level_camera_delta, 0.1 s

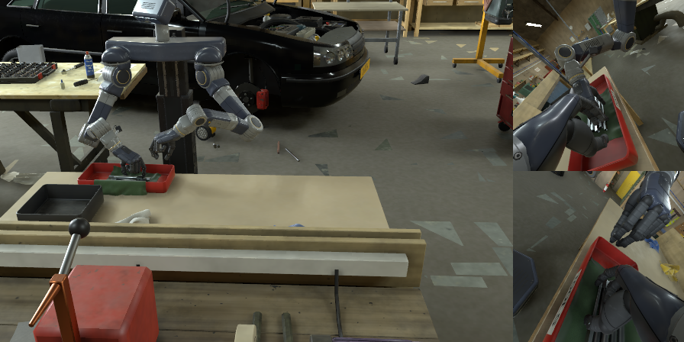R -518 902 1884, 0 100 0, 98 0 -19, 32, tips 16 11 124, 24 82 126, 6 34 78, -10 40 66, -22 39 60. L -398 824 1905, -21 98 -1, 98 21 4, 23, tips 15 -28 124, 24 -66 125, 6 -66 125, -10 -40 66, -21 -39 59. Base. Camera 1744, 0 43 90, 100 1 0

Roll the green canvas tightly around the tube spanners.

R500501493500500500499t500500500i500500500m500500500r500500500l500500500 L500500500500500500499t500500500i500500500m500500500r500500500l500500499
